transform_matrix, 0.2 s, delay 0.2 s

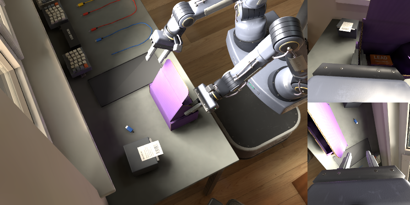R 567 -122 271, 55 0 -84, 81 -25 53, 47. L 526 75 112, 89 -2 -46, -3 -100 0, 3. Base. Camera 855 556 1431, -16 -40 -90, -89 45 -4
right matrix: 0.207 0.811 0.548 0.567 0.969 -0.248 0.002 -0.122 0.137 0.530 -0.837 0.271; gripper: 0.047
left matrix: 0.463 -0.026 0.886 0.526 -0.012 -1.000 -0.023 0.075 0.886 0.000 -0.463 0.112; gripper: 0.003
base: 0.000 0.000 0.000

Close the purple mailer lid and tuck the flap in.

right matrix: 0.021 0.863 0.504 0.552 1.000 -0.023 -0.002 -0.067 0.010 0.504 -0.864 0.272
left matrix: 0.461 -0.026 0.887 0.526 -0.007 -1.000 -0.026 0.075 0.887 0.006 -0.461 0.112; gripper: 0.004
